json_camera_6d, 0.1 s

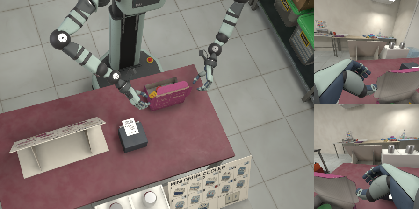R -50 -22 1910, 71 15 69, 21 89 -42, 28, tips 12 19 104, 18 60 105, 3 60 105, -11 60 102. L 200 -97 1977, -75 59 30, -49 -80 34, 28, tips 13 -19 104, 18 -60 105, 3 -60 105, -10 -60 102. Base. Camera 1876, 11 -43 -90
{"right": {"position": [-0.050, -0.022, 1.910], "rotation": [0.671, -0.439, -0.598, 0.210, 0.885, -0.415], "gripper": 0.028, "thumb": [0.012, 0.019, 0.104], "index": [0.018, 0.060, 0.105], "middle": [0.003, 0.060, 0.105], "ring": [-0.011, 0.060, 0.102]}, "left": {"position": [0.200, -0.097, 1.977], "rotation": [-0.439, -0.112, -0.892, -0.493, -0.800, 0.343], "gripper": 0.028, "thumb": [0.013, -0.019, 0.104], "index": [0.018, -0.060, 0.105], "middle": [0.003, -0.060, 0.105], "ring": [-0.010, -0.060, 0.102]}, "base": [0.000, 0.000, 0.000]}

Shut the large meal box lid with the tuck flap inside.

{"right": {"position": [-0.043, -0.023, 1.916], "rotation": [0.669, -0.429, -0.607, 0.184, 0.887, -0.424], "gripper": 0.026, "thumb": [0.012, 0.022, 0.104], "index": [0.018, 0.058, 0.105], "middle": [0.003, 0.057, 0.105], "ring": [-0.011, 0.057, 0.102]}, "left": {"position": [0.192, -0.093, 1.979], "rotation": [-0.434, -0.103, -0.895, -0.508, -0.793, 0.337], "gripper": 0.026, "thumb": [0.013, -0.021, 0.104], "index": [0.018, -0.057, 0.105], "middle": [0.003, -0.058, 0.105], "ring": [-0.010, -0.057, 0.102]}, "base": [0.000, 0.000, 0.000]}
